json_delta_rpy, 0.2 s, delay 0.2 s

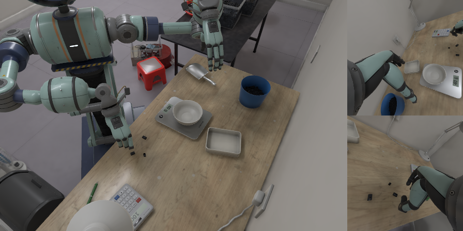R 529 154 82, 0 1 -100, 97 24 0, 21, tips 16 21 106, 17 71 107, 6 44 74, -10 40 66. L 367 509 294, 0 0 -100, -100 0 0, 96, tips 15 12 123, 21 -106 124, 4 -106 125, -13 -107 122. Camera 1042 231 866, -60 13 -79, 22 97 -1

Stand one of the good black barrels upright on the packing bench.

{"right": {"position": {"x": 0.1, "y": 0.7, "z": -13.6}, "grip": 0.24, "thumb": {"thumb_x": -0.5, "thumb_y": -3.9, "thumb_z": 1.4}, "index": {"index_x": -1.6, "index_y": 5.7, "index_z": 1.6}, "middle": {"middle_x": 0.0, "middle_y": -0.2, "middle_z": 1.2}, "ring": {"ring_x": 0.2, "ring_y": 0.0, "ring_z": 1.9}}}
